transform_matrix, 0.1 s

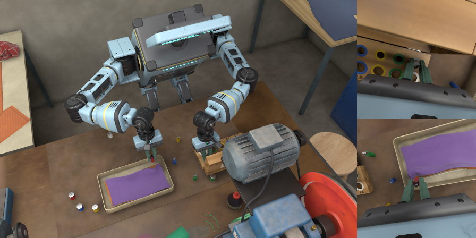R 559 -278 100, 26 0 -97, 0 -100 0, 15. L 619 -42 40, 27 1 -96, 0 -100 0, 15. Base. Camera 1257 -417 1239, -58 22 -78, 37 93 -1
right matrix: 0.966 -0.004 0.259 0.559 -0.005 -1.000 0.002 -0.278 0.259 -0.003 -0.966 0.100; gripper: 0.015
left matrix: 0.964 0.003 0.265 0.619 0.002 -1.000 0.005 -0.042 0.265 -0.005 -0.964 0.040; gripper: 0.015
base: 0.000 0.000 0.000

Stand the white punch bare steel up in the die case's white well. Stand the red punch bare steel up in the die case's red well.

right matrix: 0.966 -0.005 0.259 0.559 -0.005 -1.000 0.002 -0.278 0.259 -0.004 -0.966 0.100; gripper: 0.000
left matrix: 0.964 0.003 0.264 0.618 0.001 -1.000 0.005 -0.042 0.264 -0.005 -0.964 0.039; gripper: 0.032
